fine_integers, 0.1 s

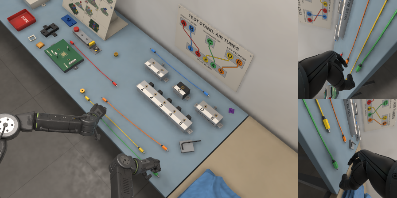R 664 -87 49, 4 -56 -83, 100 7 0, 17, tips 14 19 90, 14 60 91, 5 37 62, -9 34 56, -18 33 50. L 661 310 49, -4 56 -83, -100 -7 0, 13, tips 14 -21 90, 14 -57 92, 5 -37 63, -8 -34 55, -18 -33 50. Base. Camera 423 -324 1235, 35 38 -86, 73 -69 -1
66418,-8674,4861,18047,19377,-5532,1728,1380,1859,9039,1429,6009,9124,479,3684,6246,-855,3368,5586,-1827,3319,4999,66129,31032,4923,-19505,18246,6000,1289,1395,-2119,9039,1432,-5673,9179,526,-3663,6263,-849,-3369,5509,-1807,-3323,4956,0,0,0

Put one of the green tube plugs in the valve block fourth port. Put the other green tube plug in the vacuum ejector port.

67143,-8360,1975,18503,19025,-5694,1870,1384,1754,9041,1431,6100,9121,477,3688,6247,-857,3372,5601,-1797,3271,5024,66214,31316,2206,-18971,18707,5838,1231,1395,-2219,9039,1440,-5609,9207,523,-3670,6285,-849,-3370,5596,-1723,-3323,5042,6,-1,0
